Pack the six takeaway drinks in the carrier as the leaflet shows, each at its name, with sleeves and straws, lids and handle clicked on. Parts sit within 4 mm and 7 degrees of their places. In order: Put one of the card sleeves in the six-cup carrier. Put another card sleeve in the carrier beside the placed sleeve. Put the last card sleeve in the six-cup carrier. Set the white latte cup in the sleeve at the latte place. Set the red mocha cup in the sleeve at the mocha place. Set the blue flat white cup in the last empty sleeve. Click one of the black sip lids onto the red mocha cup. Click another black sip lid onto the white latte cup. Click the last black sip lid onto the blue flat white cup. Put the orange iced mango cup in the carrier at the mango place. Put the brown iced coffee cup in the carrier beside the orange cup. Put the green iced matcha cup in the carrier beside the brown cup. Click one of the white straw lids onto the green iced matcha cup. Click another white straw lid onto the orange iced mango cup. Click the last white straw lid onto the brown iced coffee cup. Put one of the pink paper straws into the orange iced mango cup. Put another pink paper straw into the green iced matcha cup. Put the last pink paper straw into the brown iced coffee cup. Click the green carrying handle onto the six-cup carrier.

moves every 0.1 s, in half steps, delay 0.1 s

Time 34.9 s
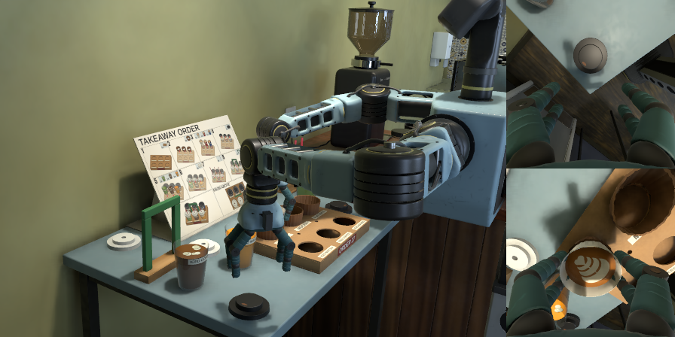C518 R517631568501600499599499512063t519461631i519540631m481540631r481459631e585561602 L509621481500600500595500530085t519551631i519450631m481449631r481550631e550556417

R504462502t500487500i500512500m500512500r500487500
R512444508t500489500r500491500
R523438522t500493500i500507500m500507500e515460529
R546444550
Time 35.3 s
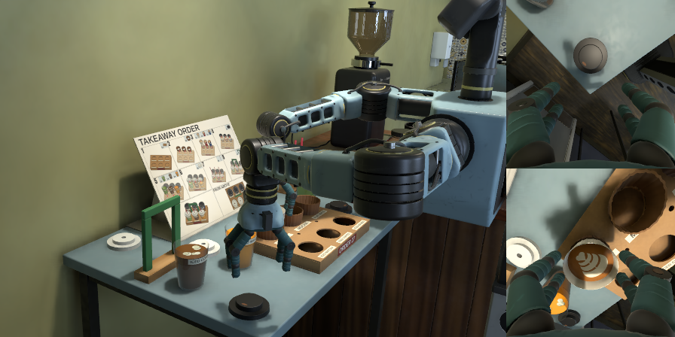C518 R517626569501600499599499512084t519450631i519549632m481550631r481450631e585559603 L509621481500600500595500530085t519551631i519450631m481449631r481550631e550556417

R568456579
R587474602
R598486616
R602494621
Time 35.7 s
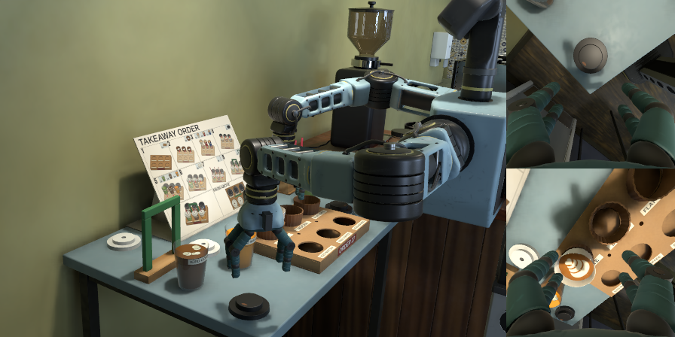C518 R525618579500600499599500512088t519448631i519552631m481552631r481449631e593553616 L509621481500600500595499530085t519551631i519450631m481449631r481550631e550556417

R605498621502500499500 L503500500
R604500619
R604500619
R604502619e619498561
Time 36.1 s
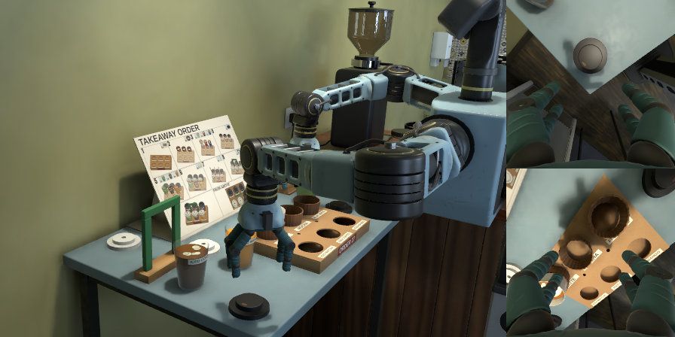C518 R541618598500600499599500512088t519448631i519552631m481552631r481449631e610551632 L509621481500600500595500530085t519551631i519450631m481449631r481550631e550556417

R605502621
R603502622
R603500622502500499500
R605500621
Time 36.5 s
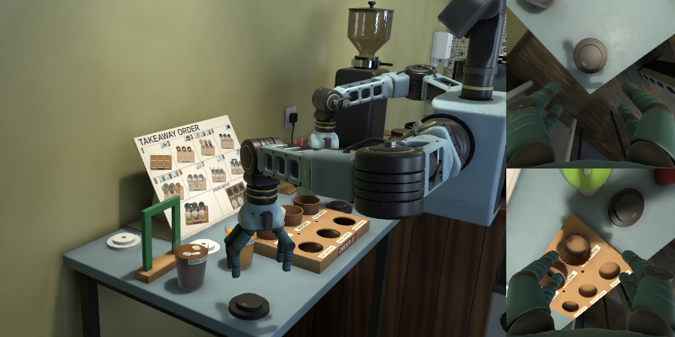C518 R557618617500600499599500512088t519448631i519552631m481552631r481449631e629551641 L509621481500600500595500530085t519551631i519450631m481449631r481550631e550555417

R605500621
R605500621
R604502619
R602502618
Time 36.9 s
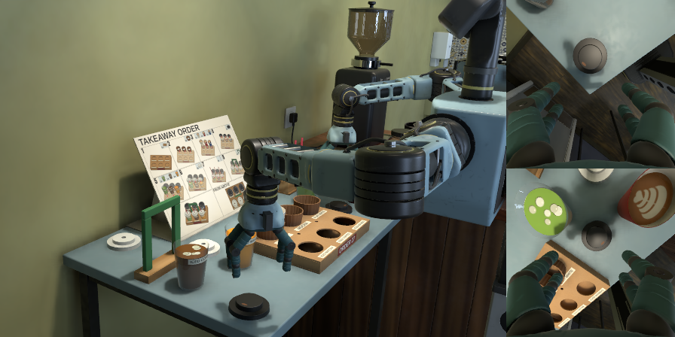C518 R573618636499600499599501512088t519448631i519552631m481552631r481449631e649554644 L509621481500600500595500530085t519551631i519450631m481449631r481550631e550556417

R595502611
R580500593
R561500569
R538500541
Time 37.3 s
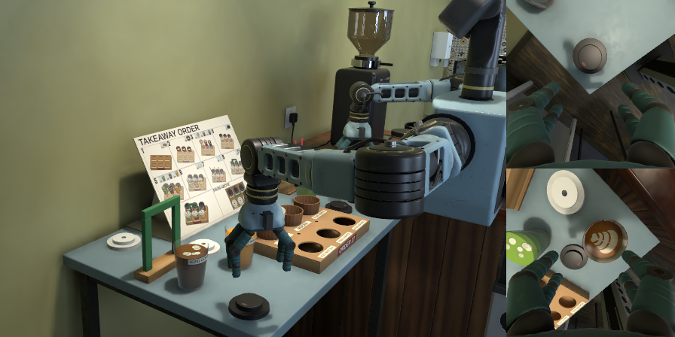C518 R588618654499600499599501512088t519448631i519552631m481552631r481449631e663557643 L509621481500600500595500530085t519551631i519450631m481449631r481550631e550556417

hold
hold
hold
hold
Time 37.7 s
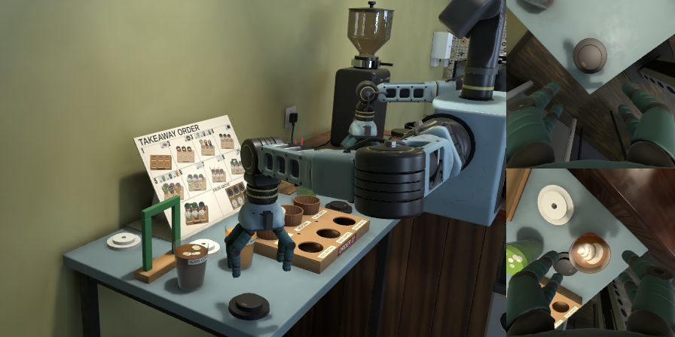C518 R592618660500600499599500512088t519448631i519552631m481552631r481449631e667558642 L509621481500600500595500530085t519551631i519450631m481449631r481550631e550556417

hold
hold
hold
R499500498
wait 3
R502498499
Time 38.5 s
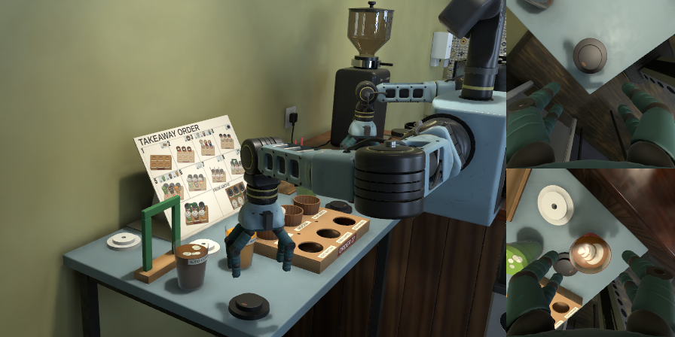C518 R592618660500600499599500512088t519448631i519552631m481552631r481449631e666558642 L509621481500600500595500530085t519551631i519450631m481449631r481550631e550556417

hold
R502502499
R502518499
R503538497
R503556497503500500500
R503564497e493504501
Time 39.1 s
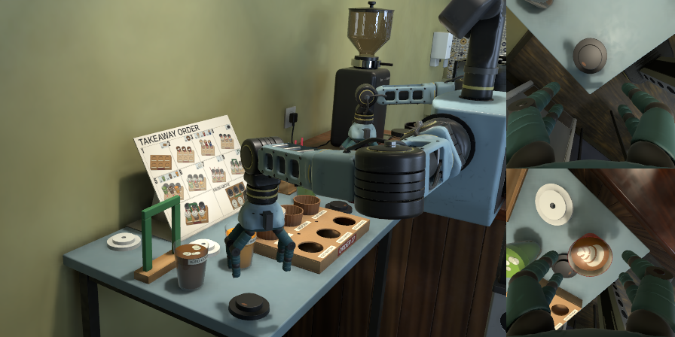C518 R592622659500600499599500512088t519448631i519552631m481552631r481449631e666559642 L509621481500600500595500530085t519551631i519450631m481449631r481550631e550556417

R502558499 Le497506503
R502546499
hold
R502512499 L502498499
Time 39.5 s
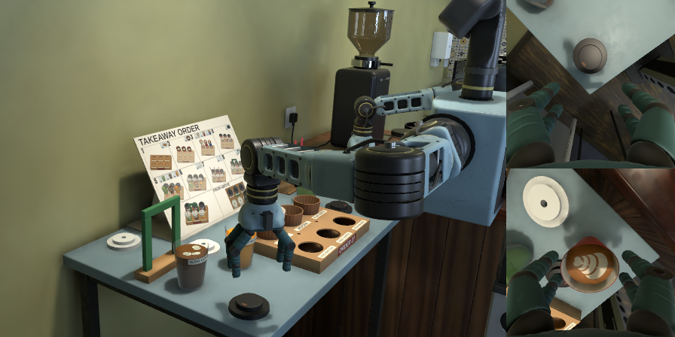C518 R592631659500600500599500512088t519448631i519552631m481552631r481449631e665560643 L509621481500600500595500530085t519551631i519450631m481449631r481550631e550556417

hold
hold
hold
Rt500506500i500495500m500495500r500505500
Rt500512500i500489500m500489500r500511500
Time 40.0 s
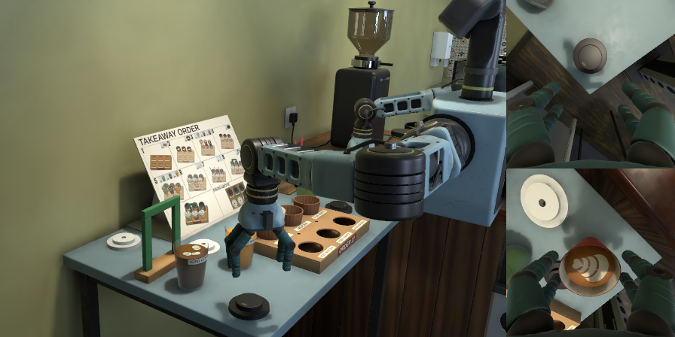C518 R592632659500600501599500512087t519448631i519551631m481552631r481449631e665560643 L509621481500600500595500530085t519551631i519450631m481449631r481550631e550556417

Rt500512500r500511500
Rt500512500i500489500m500489500r500511500
Rt500505500i500489500m500489500r500510500
Rt500502500i500498500m500498500r500503500
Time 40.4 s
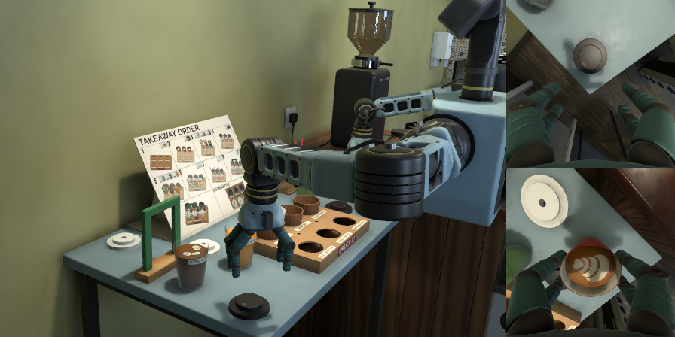C518 R592632659500600501599500512064t519461631i519541632m481541632r481460631e665560643 L509621481500600500595500530085t519551631i519450631m481449631r481550631e550556417

Rt500505499i500493499m500494499r500507499
Rt500508499i500488499m500490499r500512499
R502496499m500489499
R502480499
R500460497
R494434489
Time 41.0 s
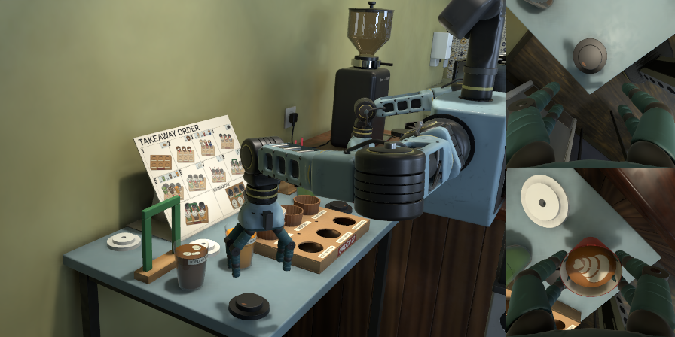C518 R592631659500600501599500512063t519462631i519540631m481540631r481461631e665560643 L509621481500600500595500530085t519551631i519450631m481449631r481550631e550556417

R484418480500502500500
R466416458500506500500e475476504
R448426439500508500500e455470508
R432444421500512500500e441468509
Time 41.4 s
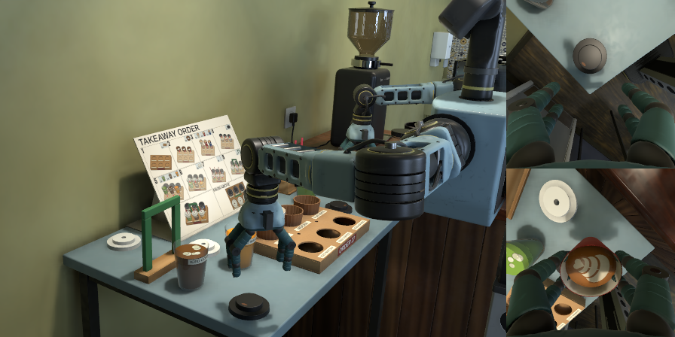C518 R589619656500600501599500511063t519462631i519540631m481540631r481461631e665558643 L509621481500600500595500530085t519551631i519450631m481449631r481550631e550556417

R422462409498512501500e425470509
R417474403498514501500
R415480401498514501500
R417482400498514501500
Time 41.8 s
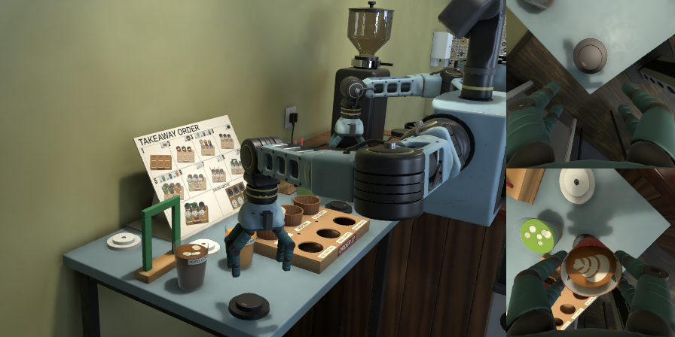C518 R576613642500600501600500504063t519462631i519540631m481540631r481461631e654553644 L509621481500600500595500530085t519551631i519450631m481449631r481550631e550556417

R416484398498514501500
R414484400498514501500e398476485
R414484400498516501500e394476477
R415484401498516501500e394478470
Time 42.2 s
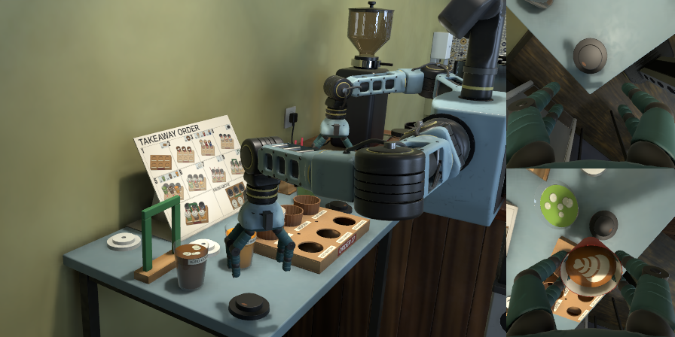C518 R562611626500600500600500496063t519462631i519540631m481540631r481461631e639550643 L509621481500600500595500530085t519551631i519450631m481449631r481550631e550556417

R415482401498514501500e397482465
R417482400498514501500e395484456
R415482401500514503500
R418486402500514503500
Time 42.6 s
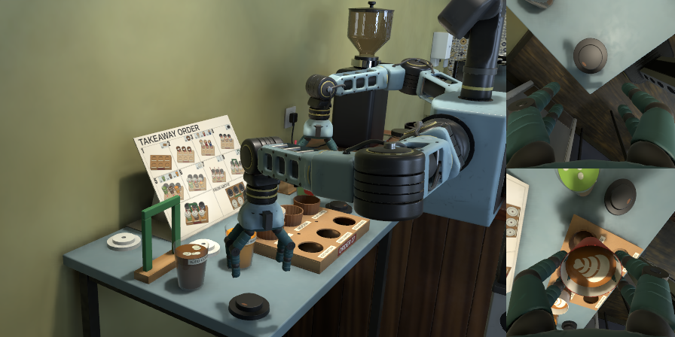C518 R548608610501600500599499487063t519462631i519540631m481540631r481461631e622546638 L509621481500600500595500530085t519551631i519450631m481449631r481550631e550556417

R421490405500514503500
R429498416498512501500
R441508430498510501500
R460518453
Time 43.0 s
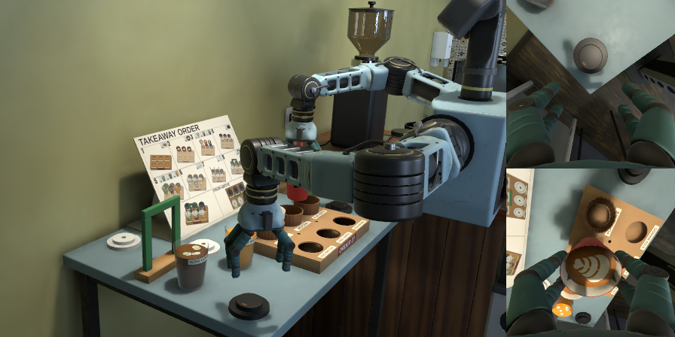C518 R536607595501600500598499480063t519462631i519540631m481540631r481461631e606545628 L508621481500600500595500530085t519551631i519450631m481449631r481550631e550556417

R479524474500504503500
R492520491
hold
hold
